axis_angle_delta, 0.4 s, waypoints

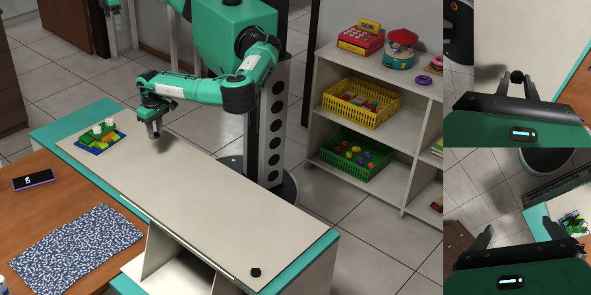R 404 -373 324, -1 0 -100, 0 100 0, 110. L 493 196 134, -1 1 -100, 94 33 -1, 31. Base. Camera 1081 1679 1224, -40 -70 -59, -86 51 -1

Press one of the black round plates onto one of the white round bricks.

right position: 0.0 -0.1 0.0; rotation: 1.00 -0.03 0.02 0.1
left position: 5.7 -13.4 0.0; rotation: -0.05 -0.17 0.98 3.0; gripper: 0.0
